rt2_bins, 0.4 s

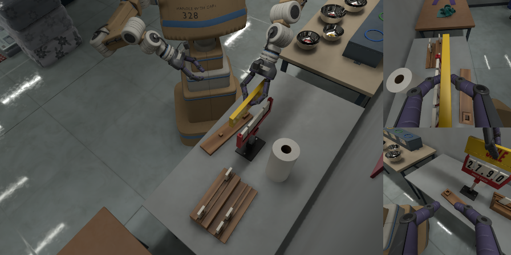R 434 -54 932, 17 74 -65, 98 -18 5, 27, tips 0 -22 146, 0 22 147. L 623 101 956, 51 -48 -71, -70 -72 -3, 10, tips 0 12 145, 0 -14 146. Base. Camera 1207 -84 1706, -55 -3 -83, 9 99 -10

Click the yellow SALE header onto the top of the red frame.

0 128 128 128 128 128 128 200 128 128 128 128 128 128 143 142 121 128 128 128 255 128 128 128 128 128 128 128 128 128
